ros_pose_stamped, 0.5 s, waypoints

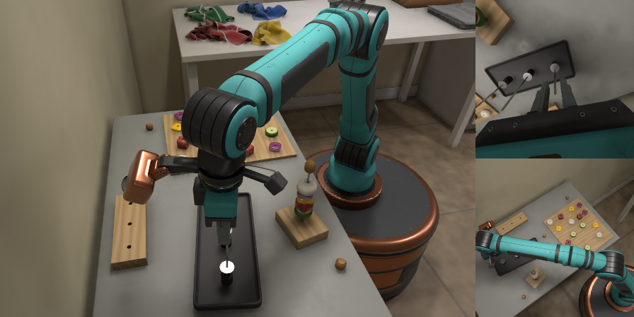R 461 723 158, 0 0 -100, -6 100 0, 22. Camera 397 1142 660, 8 -78 -63, -100 -9 0
pose: {position: {x: 0.4614, y: 0.7230, z: 0.1583}, orientation: {x: 0.028, y: -1.000, z: 0.000, w: 0.002}}
gripper: {position: 0.0219}

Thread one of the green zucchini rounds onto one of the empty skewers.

pose: {position: {x: 0.4628, y: 0.7066, z: 0.2597}, orientation: {x: 0.028, y: -1.000, z: 0.001, w: 0.011}}
